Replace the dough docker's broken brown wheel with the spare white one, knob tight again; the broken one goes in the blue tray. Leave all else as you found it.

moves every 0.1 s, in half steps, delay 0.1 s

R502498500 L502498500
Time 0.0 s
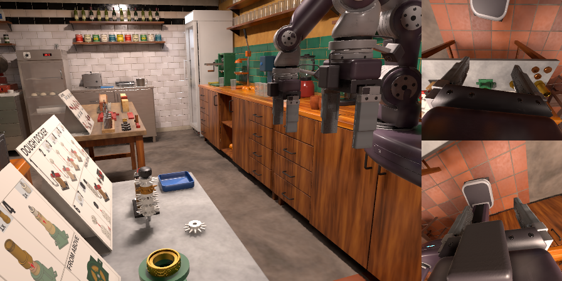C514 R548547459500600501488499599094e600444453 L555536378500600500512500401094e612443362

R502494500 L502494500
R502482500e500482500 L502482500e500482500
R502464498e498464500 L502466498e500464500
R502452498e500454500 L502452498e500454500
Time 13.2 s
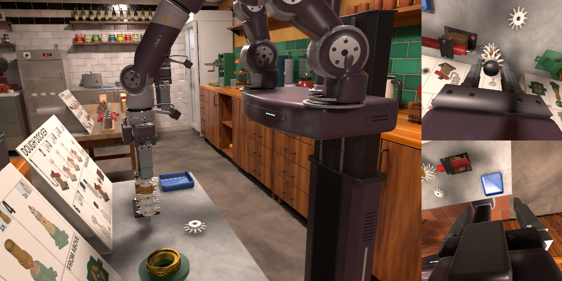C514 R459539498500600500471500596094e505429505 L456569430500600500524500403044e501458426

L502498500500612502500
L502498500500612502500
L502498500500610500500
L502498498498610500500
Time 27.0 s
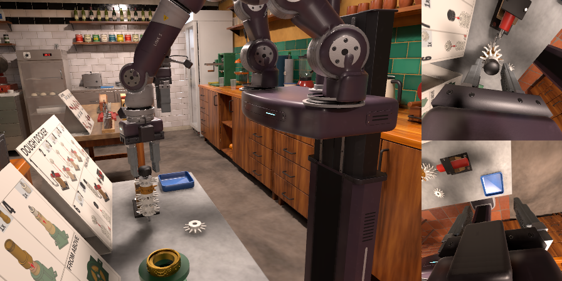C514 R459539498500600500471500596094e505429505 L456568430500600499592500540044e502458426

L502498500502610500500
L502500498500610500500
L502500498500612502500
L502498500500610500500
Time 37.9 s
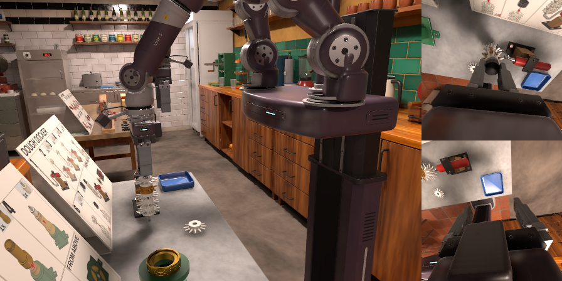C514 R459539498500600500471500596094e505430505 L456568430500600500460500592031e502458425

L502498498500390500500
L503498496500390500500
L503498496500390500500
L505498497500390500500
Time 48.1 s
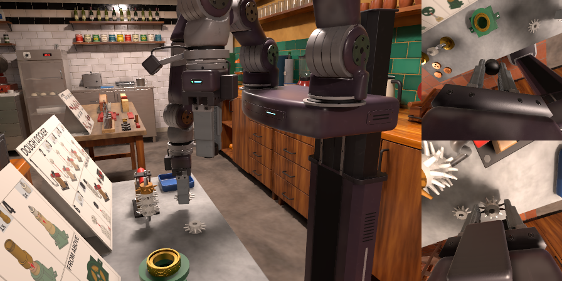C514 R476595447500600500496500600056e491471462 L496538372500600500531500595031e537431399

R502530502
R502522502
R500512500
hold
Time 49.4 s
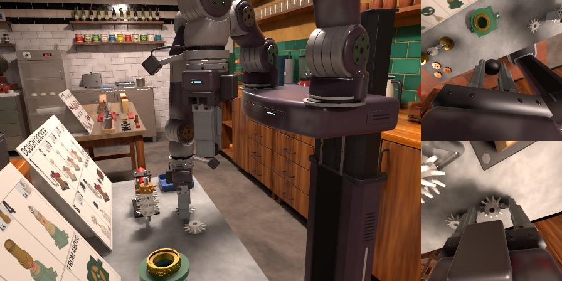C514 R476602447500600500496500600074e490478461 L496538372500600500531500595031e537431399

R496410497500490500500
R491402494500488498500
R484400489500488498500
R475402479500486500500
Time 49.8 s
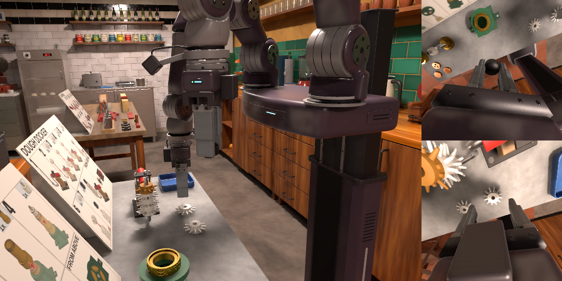C514 R475585447499600499491501600074e494462465 L497538372500600500531500595031e537431399

R466406472502486500500
R455418464502486498500
R448428459500488498500
R446442458500488498500
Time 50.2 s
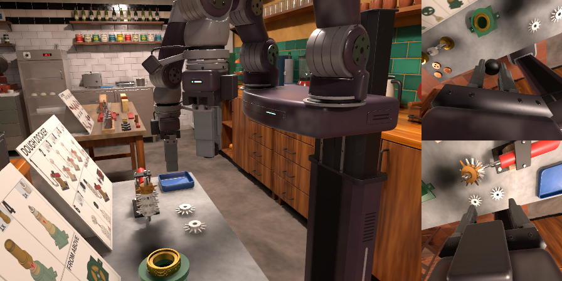C514 R468565441499600500481500598074e497451469 L497538372500600500531500595031e537431399

R446456458500490500500
R457482466500492500500
R470506476500494500500
R482518487500496502500
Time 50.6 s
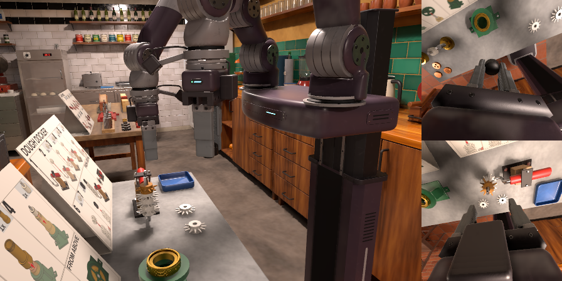C514 R457557432500600500474500596074e495452468 L496538372500600500531500595031e537431399

R493518495
R498512500
hold
R501500504
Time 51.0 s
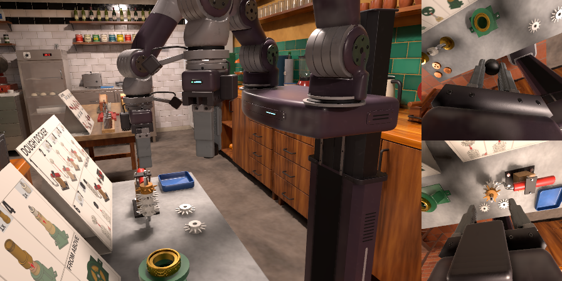C514 R454560430500600500472499596074e492456466 L496538372500600500531500595031e537431399

hold
hold
R502502502500502500500
R502514502500516500500
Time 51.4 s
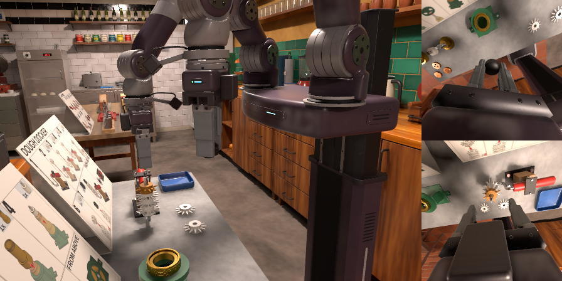C514 R454561430499600500472500596074e492456466 L496538372500600500531500595031e537431399

R502526502500530500500
R502534502498536500500
R502536502498538500500
R502536502500540500500
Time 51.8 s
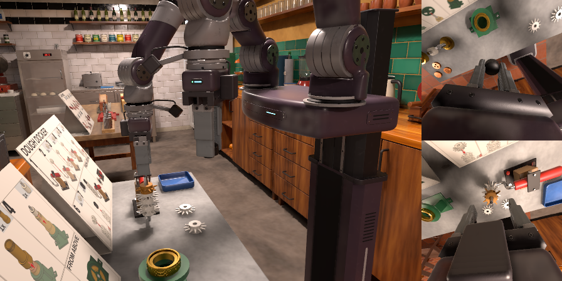C514 R454566430500600500490500599074e491459464 L496538372500600500531500595031e537431399

R500534502500538500500
R502534502500532500500
R500532502500524500500
R502528502500512500500
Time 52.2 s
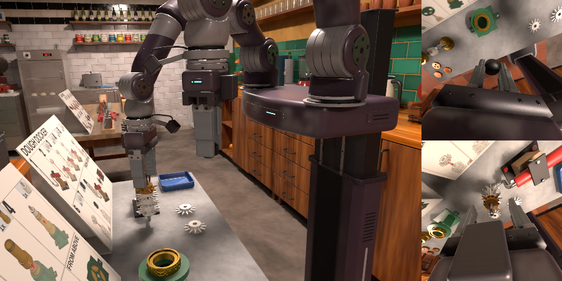C514 R454575430500600500519500598074e488466462 L496538372500600500531500595031e537431399

R502522502
R502510502498500502500
R502502502
hold
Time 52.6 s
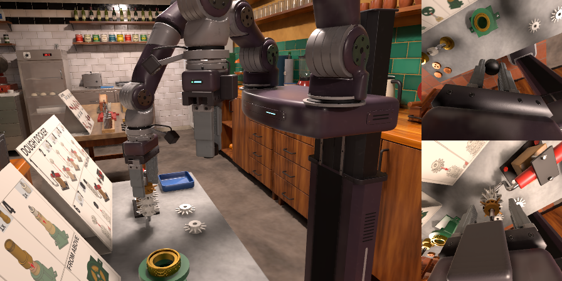C514 R454579430500600500523500597074e488469462 L496538372500600500531500595031e537431399

R502498502500500500500
R502498502500500500460
R502498502500500500460
R502498502500500500460
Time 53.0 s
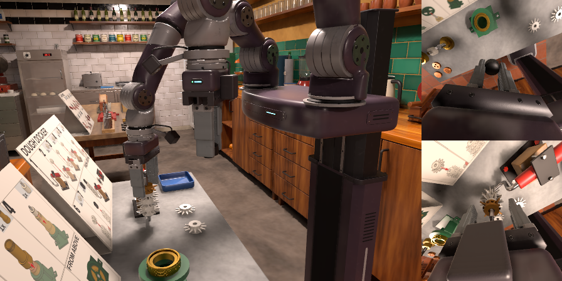C514 R454579430500600500523500597071e488469462 L496538372500600500531500595031e537431399

hold
hold
hold
R502496502
R502480502500500500490
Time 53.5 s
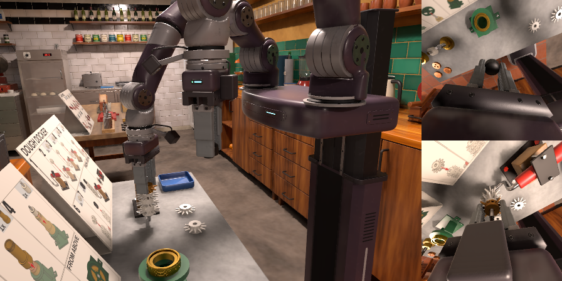C514 R454579430500600500523500597038e488468462 L496538372500600500531500595031e537431399

R502462502
R502450502
R502444502
R502440502
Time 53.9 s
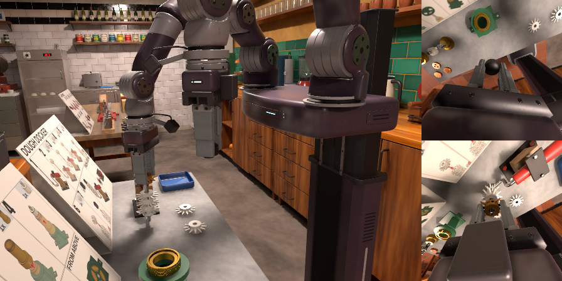C514 R454571430500600500523500597038e489464463 L496538372500600500531500595031e537431399

R503440509
R504446535500498500500
R509458568500496500500
R512486593500496498500
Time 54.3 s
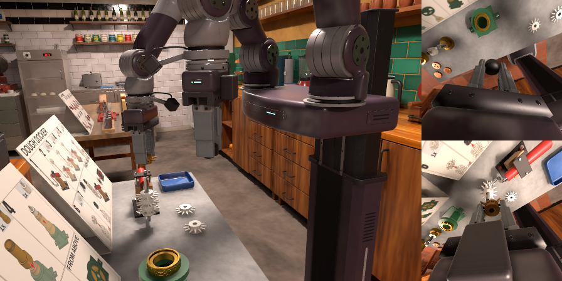C514 R455559435500600499522501598038e493455467 L496538372500600500531499595031e537431399

R515512604500496498500
R514530606502496500500
R513536604502496500500
R513540604502496500500
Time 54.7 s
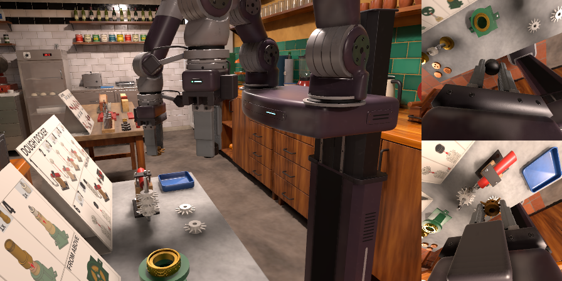C514 R458562456500600499518501598038e493449478 L496538372500600500531500595031e537431399

R515540604502496500500 L502498502
R515542602502496500500
R513544602502496502500
R514548598502496502500
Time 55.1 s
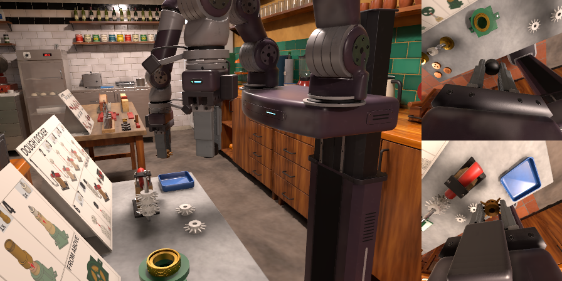C514 R461571477501600499515500599038e488450487 L496538372500600500531500595031e537431399

R515550592
R513550579502496500500
R509550564
R506546548
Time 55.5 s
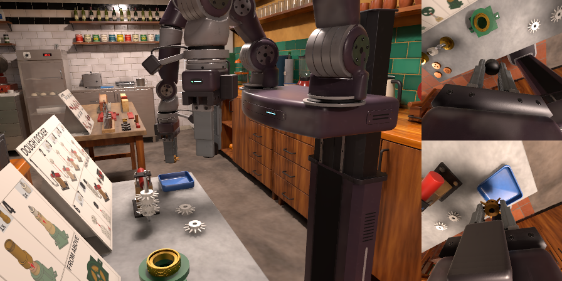C514 R463582495500600500512500599038e482456497 L496538372500600500531500595031e537431399

R506542534
R505532517500498502500
R503520509
R502508502
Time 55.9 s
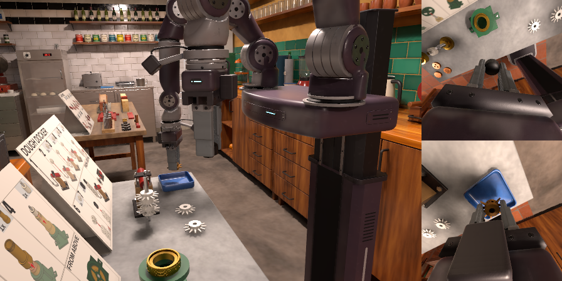C514 R464590501500600500511500599038e478464502 L496538372500600500531500595031e537431399

R502502500
R502500500
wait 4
R502500500
R502500498
hold
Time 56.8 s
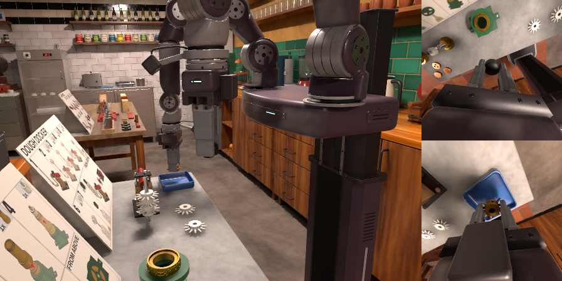C514 R464591501500600500511500599038e477465502 L496538372500600500531500595031e537431399

hold
hold
R502520498
R505542495e492542490 Le500498500
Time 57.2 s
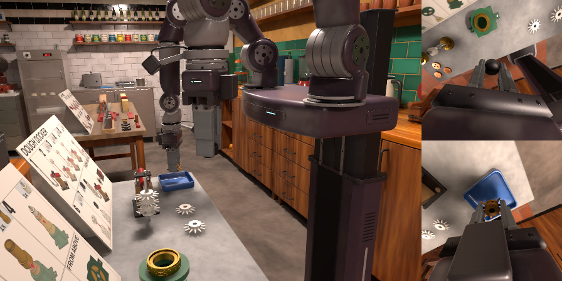C514 R464593500500600500511500599038e477467502 L496538372500600500531500595031e537431399

R505548495e495548493 Le498498500
R502538498e501540496 Le498498500
R502526500e504530499 Le498498500
R502516502e502518500
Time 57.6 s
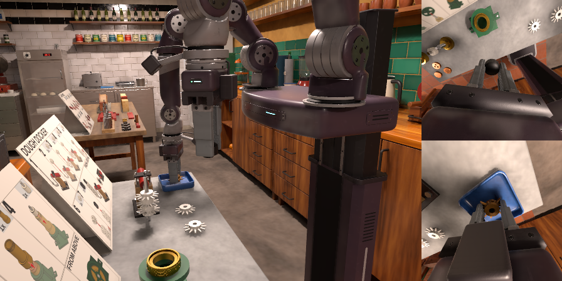C514 R464601499500600500511500599038e476474501 L496538372500600500531500595031e537430399

R502508502e500508498
Re502504498 Le500500500
hold
hold
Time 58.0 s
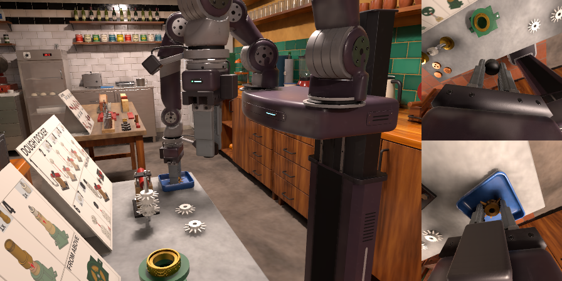C514 R464603500500600500511500599038e476476501 L496538372500600500531500595031e537430399

R502500500500500500529
hold
hold
hold
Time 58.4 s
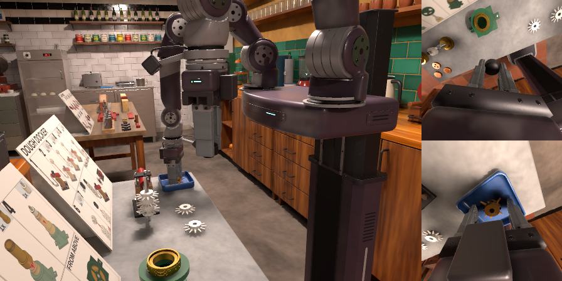C514 R464603500500600500511500599067e476477501 L496538372500600500531500595031e536430399

R502492500
R500468500
R503442496
R508428475500494500500
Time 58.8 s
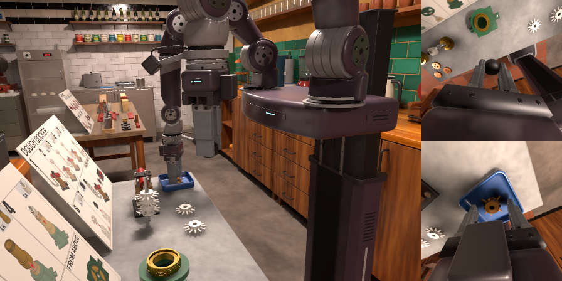C514 R464597499500600500511500599067e478471501 L496538372500600500531500595031e537430399

R517430450500488498500
R523450423500484498500
R528470405500482500500
R532488398500482500500
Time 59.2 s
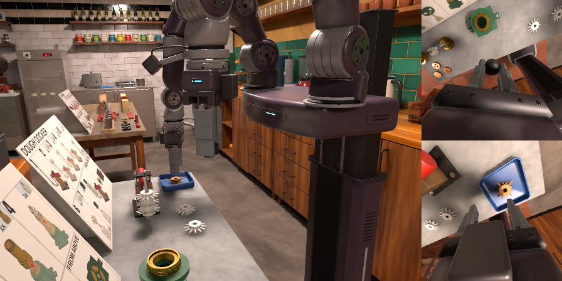C514 R468587487500600500502500600067e483462494 L497538372500600500531500595031e537430399

R534494396500482500500
R534500394498482498500
R534502394498482498500
R534504394498482500500
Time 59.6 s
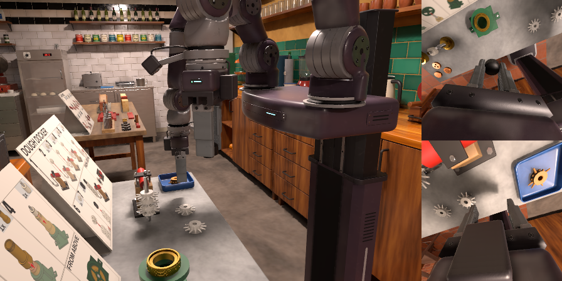C514 R474586465500600501489499599067e490461478 L496538372500600500531500595031e536430399

R532504394498482500500
R532506396498482500500
R531508400496482499500
R530510410496484499500
